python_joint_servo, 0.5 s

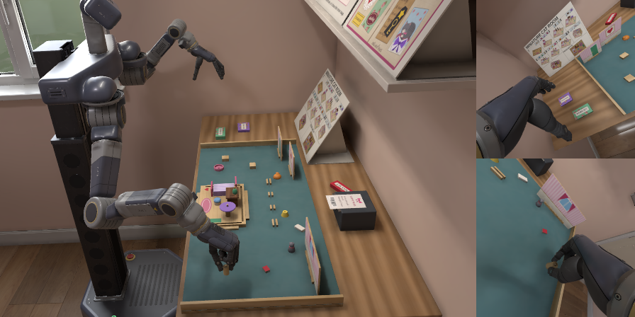R joints 86 44 -49 83 46 -75 -34, 432 -570 876, 0 -17 -98, 100 -1 0, 3, tips 15 34 125, 16 60 126, 7 44 67, -9 41 60, -21 40 54. L joints 91 77 -49 119 83 -98 19, 367 367 1091, 0 0 -100, -100 0 0, 96, tips 15 12 123, 21 -106 124, 4 -106 125, -13 -107 122, -28 -104 102. Torso joints 560. Base. Camera 479 -1437 1697, 0 87 -49, 100 -2 -4
right.servo_j([1.498, 0.774, -0.855, 1.450, 0.808, -1.309, -0.594])
right.gripper.move(0.003)
right.move_thumb(0.015, 0.034, 0.125)
right.move_index(0.016, 0.060, 0.126)
right.move_middle(0.007, 0.044, 0.067)
right.move_ring(-0.009, 0.041, 0.060)
right.move_little(-0.021, 0.040, 0.054)
left.servo_j([1.586, 1.338, -0.847, 2.074, 1.448, -1.713, 0.336])
left.gripper.move(0.096)
left.move_thumb(0.015, 0.012, 0.123)
left.move_index(0.021, -0.106, 0.124)
left.move_middle(0.004, -0.106, 0.125)
left.move_ring(-0.013, -0.107, 0.122)
left.move_little(-0.028, -0.104, 0.102)
torso.move(0.560)
base.move(0.000, 0.000, 0.000)

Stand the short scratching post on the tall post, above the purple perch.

right.servo_j([1.460, 0.585, -0.946, 1.842, 0.587, -1.469, -0.318])
right.gripper.move(0.000)
right.move_thumb(0.016, 0.043, 0.123)
right.move_index(0.017, 0.051, 0.124)
right.move_ring(-0.010, 0.041, 0.060)
